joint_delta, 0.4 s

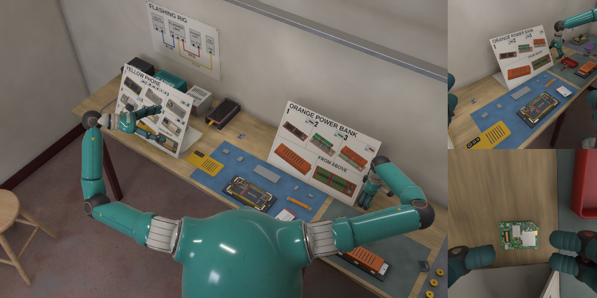R joints 42 92 -49 96 91 -71 -127, 394 -507 34, 0 -1 -100, -79 61 -1, 47, tips 0 -33 129, 12 31 131, -12 32 131. L joints 44 64 19 91 -54 92 -130, 440 308 422, 24 -93 -30, -97 -24 -4, 126, tips 0 75 145, 12 -74 147, -12 -74 147. Torso joints 477. Base. Camera -710 -16 1609, 66 5 -75, 5 -100 -3

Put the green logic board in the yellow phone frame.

R493478495478493511495499t500500501i500500500m500500500 L499500500500500500500500 B500500500
